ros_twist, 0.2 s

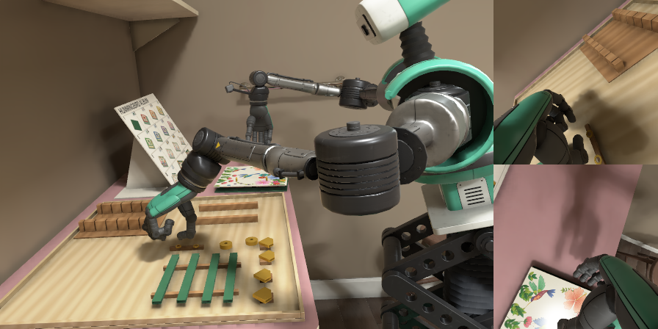R 584 -294 88, 5 64 -77, 0 -77 -64, 70, tips 15 4 124, 21 89 125, 4 89 125, -13 90 122, -27 90 109. L 575 305 30, 0 -1 -100, -96 -26 0, 11, tips 17 -28 107, 18 -65 108, 6 -44 74, -10 -40 66, -22 -39 60. Base. Camera 181 981 385, 31 -92 -26, -95 -30 -7

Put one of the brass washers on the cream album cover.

right_twist: {linear: {x: 0.000, y: 0.000, z: 0.000}, angular: {x: 0.00, y: 0.00, z: 0.00}}
right_gripper: {position: 0.070}
right_thumb: {thumb_x: 0.000, thumb_y: 0.000, thumb_z: 0.000}
right_index: {index_x: 0.000, index_y: 0.000, index_z: 0.000}
right_middle: {middle_x: 0.000, middle_y: 0.000, middle_z: 0.000}
right_ring: {ring_x: 0.000, ring_y: 0.000, ring_z: 0.000}
right_little: {little_x: 0.000, little_y: 0.000, little_z: 0.000}
left_twist: {linear: {x: -0.011, y: -0.032, z: -0.057}, angular: {x: 0.00, y: 0.00, z: 0.00}}
left_gripper: {position: 0.011}
left_thumb: {thumb_x: 0.000, thumb_y: 0.000, thumb_z: 0.000}
left_index: {index_x: 0.000, index_y: 0.000, index_z: 0.000}
left_middle: {middle_x: 0.000, middle_y: 0.000, middle_z: 0.000}
left_ring: {ring_x: 0.000, ring_y: 0.000, ring_z: 0.000}
left_little: {little_x: 0.000, little_y: 0.000, little_z: 0.000}
cmd_vel: {linear: {x: 0.000, y: 0.000}, angular: {z: 0.00}}
